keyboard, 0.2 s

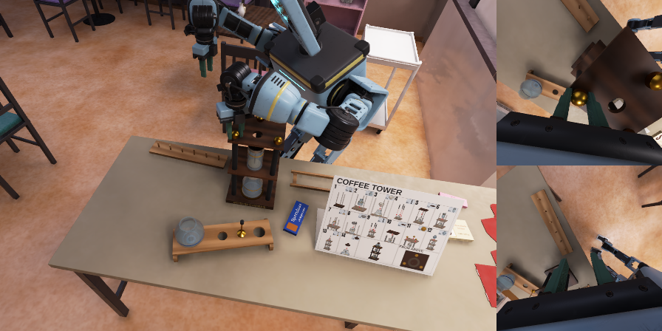R -137 604 1051, 0 100 1, 39 -1 92, 42. L -12 635 712, 0 100 0, 94 0 34, 28. Base. Camera 993, 4 74 67, 100 -5 0

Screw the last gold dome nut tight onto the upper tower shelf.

L> e22 x5
